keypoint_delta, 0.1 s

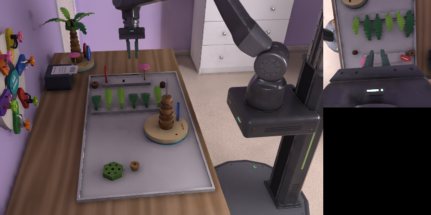R -113 670 1355, 5 91 -41, -99 0 -12, 20. Base. Camera 838, 1 57 82, 100 -2 0

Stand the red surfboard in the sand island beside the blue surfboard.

R445509523500502505500503505 B500500500
